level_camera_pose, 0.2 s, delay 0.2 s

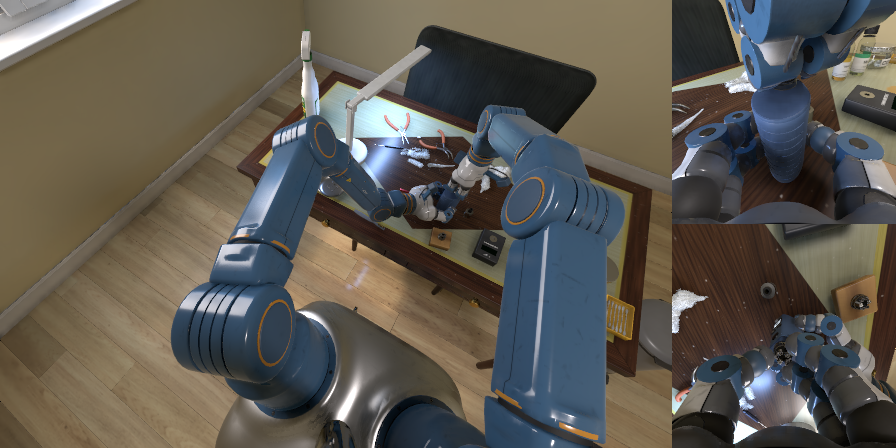R 341 641 479, 0 100 0, -72 0 -70, 8, tips 0 -21 116, 17 11 117, -16 9 117. L 321 711 477, 95 24 20, 20 0 -98, 33, tips 0 28 115, 15 -27 117, -15 -27 117. Camera 753, 0 87 49, 100 0 0
R585660370500600500428500430008t500500500i500500500m500500500 L580678369595524520520500402033t500500500i500500500m500500500

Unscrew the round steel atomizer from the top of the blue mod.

R585660370500600500400500508025t500497500i499512500m501514501 L580678369595524520520500402018t500482491i499515494m500517493
